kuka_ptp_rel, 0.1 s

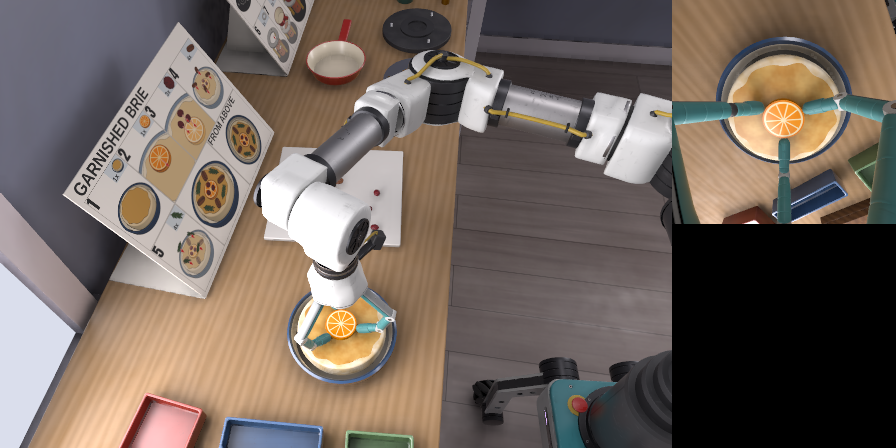R joints 105 26 -79 87 -91 100 132, 604 -21 38, 0 0 -100, -33 95 0, 51, tips 0 -33 181, 27 16 181, -27 16 181. Torso joints 160. Camera 548 341 841, 8 -58 -81, -100 -8 -5

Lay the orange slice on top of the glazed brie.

PTP_REL {A1 0.47, A2 0.06, A3 0.30, A4 -0.02, A5 0.39, A6 0.52, A7 0.00}
GRIP(57.0)
SET_thumb({thumb_x 0.0, thumb_y -2.9, thumb_z 1.8})
SET_index({index_x 1.7, index_y 1.3, index_z 1.7})
SET_middle({middle_x -1.9, middle_y 1.6, middle_z 1.8})
